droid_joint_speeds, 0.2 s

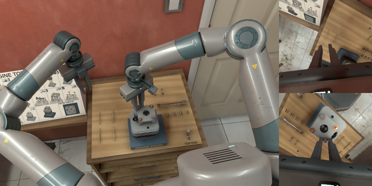R joints 126 -3 -113 95 -53 67 53, 493 127 234, 0 0 -100, -50 86 0, 20. L joints 109 53 -89 99 -76 103 -100, 584 347 284, 0 0 -100, 54 -84 0, 22. Torso joints 634. Base. Camera -5 151 1017, 59 -4 -81, -12 -99 -4

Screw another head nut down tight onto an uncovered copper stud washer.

[-0.24, 0.08, 0.28, 0.01, -0.28, 0.27, -1.69, 0.85, 0.00, 0.00, 0.00, 0.00, 0.00, 0.00, 0.00, 0.83, 0.000, 0.000, 0.000, 0.00]
